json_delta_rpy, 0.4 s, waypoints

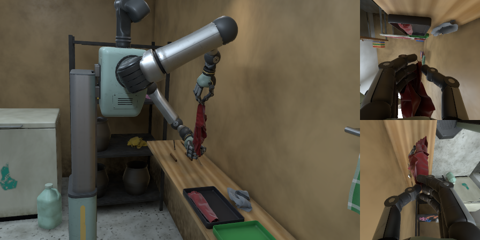R 463 87 442, 0 35 -94, -100 -1 0, 0, tips 0 -6 143, 23 2 145, 0 10 146, -23 4 145. L 474 101 153, 1 -98 -20, 100 1 1, 8, tips 0 11 142, 23 -15 145, 0 -15 145, -23 -14 146. Base. Camera -110 -1334 691, 30 93 -23, 95 -29 6

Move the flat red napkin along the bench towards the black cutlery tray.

{"right": {"position": {"x": -0.1, "y": 0.2, "z": 0.1}, "thumb": {"thumb_x": 0.0, "thumb_y": 3.8, "thumb_z": -2.2}, "index": {"index_x": 0.0, "index_y": 0.8, "index_z": 0.1}, "middle": {"middle_x": 0.0, "middle_y": -6.1, "middle_z": -2.1}, "ring": {"ring_x": 0.0, "ring_y": 0.3, "ring_z": 0.0}}, "left": {"position": {"x": 2.1, "y": 0.4, "z": 0.7}, "rotation": {"roll": 0.5, "pitch": -0.1, "yaw": 0.2}, "grip": 0.01, "thumb": {"thumb_x": 0.0, "thumb_y": -4.5, "thumb_z": 0.0}, "index": {"index_x": 0.0, "index_y": 3.5, "index_z": 0.0}, "middle": {"middle_x": 0.0, "middle_y": 3.4, "middle_z": -0.2}, "ring": {"ring_x": 0.0, "ring_y": 4.0, "ring_z": -0.1}}, "base": {"forward": 0.0, "left": 0.5, "turn_left": 0.0}}
